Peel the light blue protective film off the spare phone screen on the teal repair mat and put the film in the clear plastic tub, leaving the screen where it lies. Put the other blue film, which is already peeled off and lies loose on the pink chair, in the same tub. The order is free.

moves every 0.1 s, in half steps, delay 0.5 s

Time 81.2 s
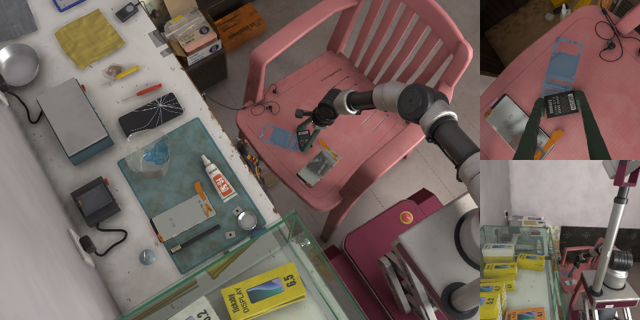C570 R536998453471596496486500599063e608871420

R492496490
R494496491
R492494490
R490496490
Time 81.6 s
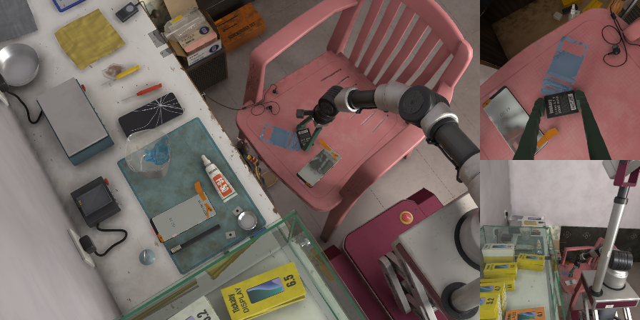C570 R536998453471596493477500597063e609874419

R490496490
R492494490
R490494488
R490496488
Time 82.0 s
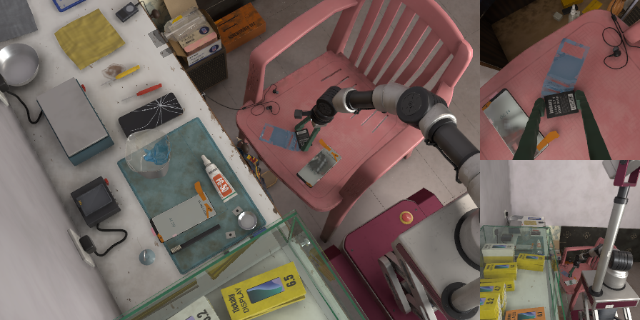C570 R535998453471596494477500597063e608874419

R492496490500500500500
R492494488
R490494488
R492494488
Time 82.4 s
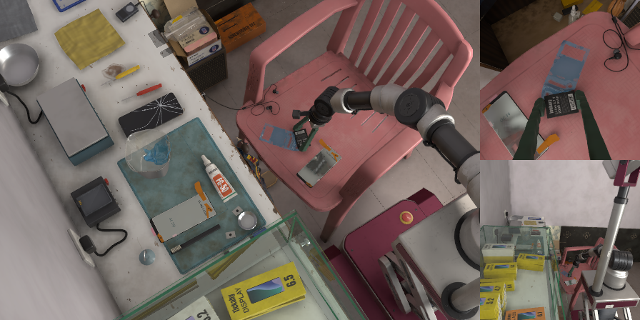C570 R533998453472596493477500597063e606875418

hold
hold
hold
R498496491500506500500
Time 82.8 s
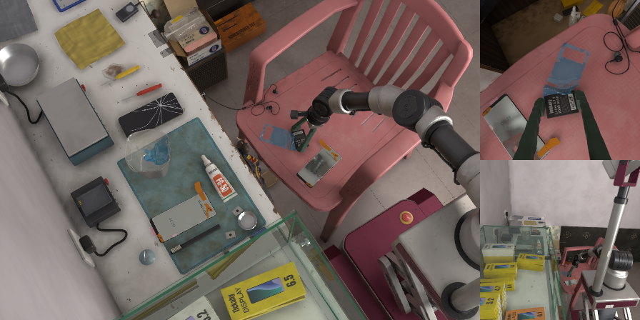C570 R532998452471596493477500597063e605875417

R496494491500512500500
R494494491500516500500
R492494490500518500500
R493494493502518500500
R493496493500516498500
